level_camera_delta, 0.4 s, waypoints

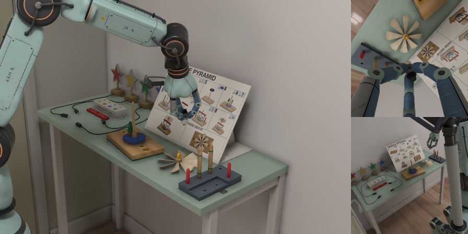R 34 531 1330, 12 94 32, 56 -33 76, 11, tips 0 -12 146, 11 6 146, -14 7 147. Base. Camera 724, 1 38 93, 100 -2 0

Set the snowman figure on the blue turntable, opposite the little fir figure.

R451511549499466501489t500504498i492497496m509496496
